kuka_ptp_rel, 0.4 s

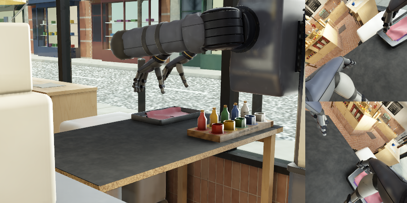R joints 80 46 -82 84 74 -54 14, 652 -213 205, 1 0 -100, 89 45 1, 96, tips 15 -12 123, 21 106 124, 4 107 125, -13 107 122, -28 104 103. L joints 81 13 -86 89 47 -87 82, 587 -17 205, -3 -1 -100, -99 -12 3, 96, tips 15 12 123, 21 -106 124, 4 -106 126, -13 -107 121, -28 -103 103. Torso joints 790. Base. Camera -596 1100 430, 71 -68 -17, -69 -73 0

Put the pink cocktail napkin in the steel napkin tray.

R: PTP_REL {A1 0.22, A2 0.99, A3 0.07, A4 1.98, A5 -0.54, A6 -0.28, A7 1.17}
L: PTP_REL {A1 0.19, A2 0.51, A3 0.09, A4 1.79, A5 -0.15, A6 -0.85, A7 0.93}
SET_base({forward -1.2, left 0.0, turn_left -0.12})
